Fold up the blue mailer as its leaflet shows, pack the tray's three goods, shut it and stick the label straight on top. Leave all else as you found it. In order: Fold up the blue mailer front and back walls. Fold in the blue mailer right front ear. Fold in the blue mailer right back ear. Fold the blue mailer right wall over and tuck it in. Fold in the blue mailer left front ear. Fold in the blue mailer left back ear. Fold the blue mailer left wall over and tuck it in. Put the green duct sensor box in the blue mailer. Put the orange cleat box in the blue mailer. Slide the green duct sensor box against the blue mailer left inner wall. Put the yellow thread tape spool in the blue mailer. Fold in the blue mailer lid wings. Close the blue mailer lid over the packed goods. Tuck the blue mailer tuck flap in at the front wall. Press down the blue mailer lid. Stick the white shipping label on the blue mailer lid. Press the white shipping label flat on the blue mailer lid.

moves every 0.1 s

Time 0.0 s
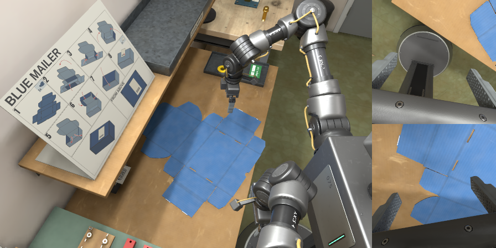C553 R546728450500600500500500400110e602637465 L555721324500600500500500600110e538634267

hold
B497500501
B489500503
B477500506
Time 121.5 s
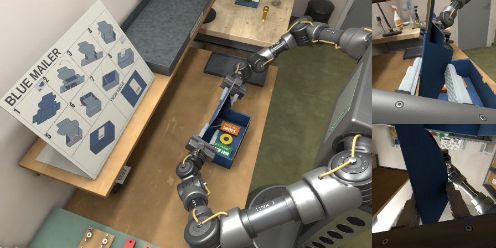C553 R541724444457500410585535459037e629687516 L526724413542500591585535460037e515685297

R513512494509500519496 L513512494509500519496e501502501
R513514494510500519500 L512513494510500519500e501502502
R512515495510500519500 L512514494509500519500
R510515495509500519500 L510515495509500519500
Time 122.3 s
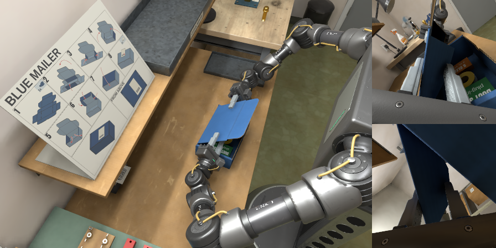C553 R550734441457500410555579473034e632689516 L534734409543500590556579474033e516688299

R521499542502501501500 L503502500502500504500
R514492532503505494494e521477517 L502501500
R506489515505508488488
R501486502506509484500
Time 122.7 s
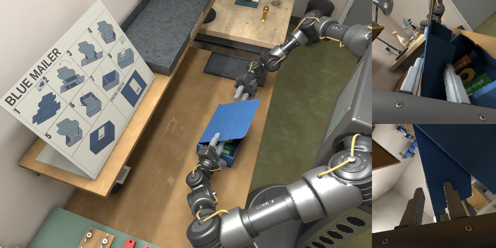C553 R557733455452507413557578475028e640681522 L535735409543500590552582476033e516688299

R500487499507510483494
R500487499507510483500
R501487500507510483495
R500486499507510483500
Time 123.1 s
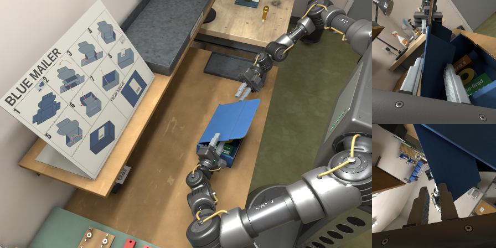C553 R557728454445524420569567473017e645670527 L535735409543500590552582476033e516688299

R500486499507511482483
R501486499507511483500
R502487500507510483500
R502487500507510483500
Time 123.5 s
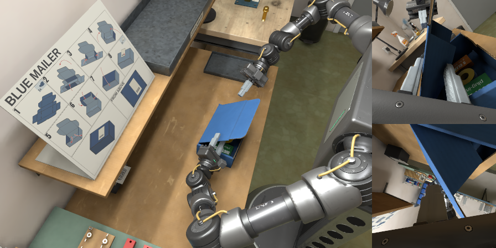C553 R558722454442547433580551467000e646659529 L535735409543500590552582476033e516689299

R501486499507510483500e486467500
R500487492506509484500
R498489483505507487500
R496491466503504492500
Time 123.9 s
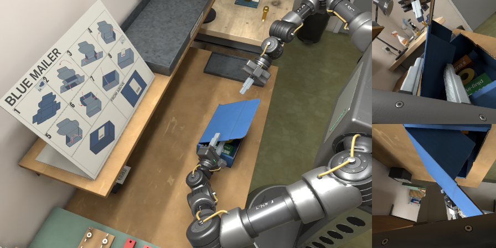C553 R558717451446564445584537460000e638648528 L535735409543500590552582476033e516689299

R493493451
R491494441e444496478
R490494439500500499500
R490494439
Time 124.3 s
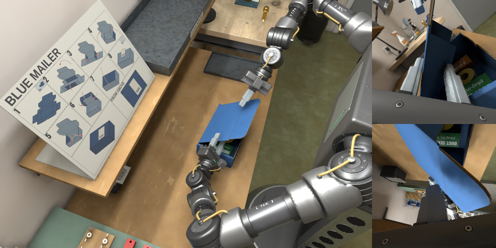C553 R554715430448566447585534460000e618645520 L535735409543500590552582476033e516688299

R491494441
R493495451
R494496464e464494471
R497498481
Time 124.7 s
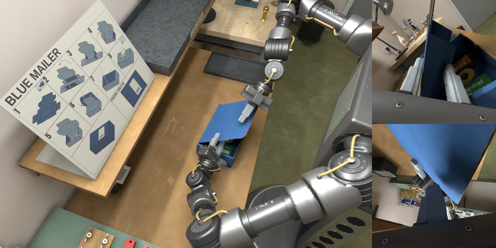C553 R552713412448567447585534460000e599644507 L535735409543500590552582476033e516688299

R499499493
hold
hold
hold
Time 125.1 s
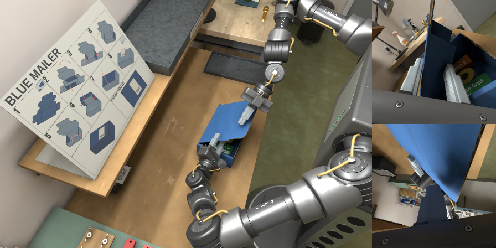C553 R551713409448567447585534459000e598643505 L535735409543500590552582476033e516688299

R503499501 L499498500499500498490
R506499502 L498497501499500497490
R510500502 L497495502498500496490
R512502501 L497496502498500496490
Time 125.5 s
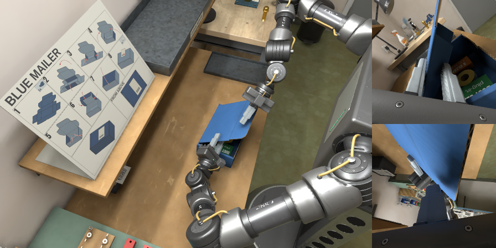C553 R553713410448566447585534460000e599643506 L535734409543500590555580474024e516688298

R515510498 L497496502499499497490
R515519496 L498498501499499498493
R514528495 L498498501500500499493
R509532497
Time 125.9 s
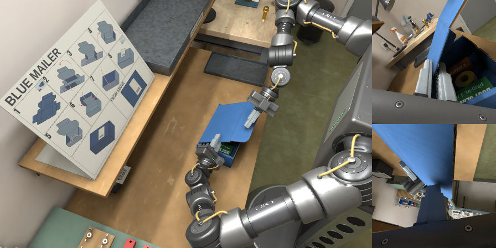C553 R558717409447566447585534459000e599651507 L534734409543500590557577473008e516688298

R501535501e507537503 L499497501501500500500
R493534505e507530501 L499497500501500500495
R485530509 L500498500502500500495
R482526510 L502499500502500501500
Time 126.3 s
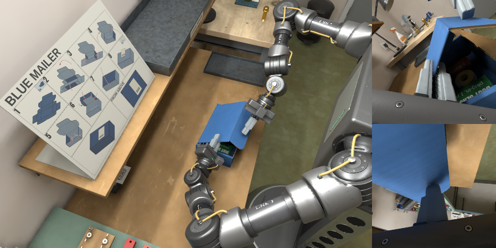C553 R556730409448566446585534460000e602664508 L533734409543501590555579473007e516687299

R487524508 L505504498504500505500
R496523503 L507508497507500510500
R503522500 L508511497508501513500
R505518498501501500500 L508511497508501513500
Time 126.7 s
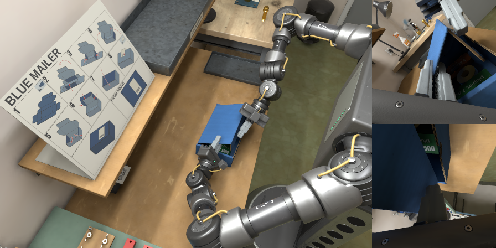C553 R554737411448566446585534460000e604671508 L535736409542500591546586478007e517689299

R506514497 L507510497506501511500
R508506497 L506508497505501508500
R512486500e500489504 L505506498504501505500
R514467506e500470509 L504505498503501503500
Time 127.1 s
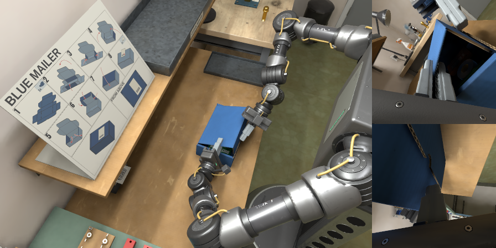C553 R557741410448567447585534459000e605673508 L536739408542500591533593484006e517690300

R506465517
R493476526
R480494530
R476508527 L501501499500500500514
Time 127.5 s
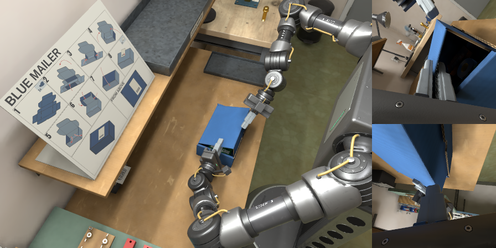C553 R556730418447566447585535459000e609662514 L537740408543500590531594485006e517691300

R481512518 L500501498
R490507509 L498501495501500499515
R496503504 L491500481e501496490
L484502466
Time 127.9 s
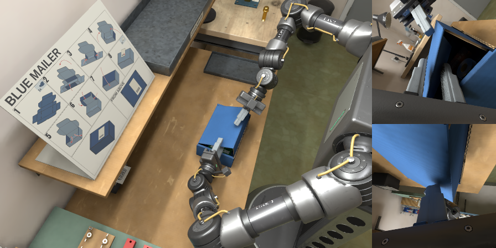C553 R551733423448566446585534459000e611663515 L536740406543499590531594486023e517690298

L481502463
L485500472
L492499485
hold
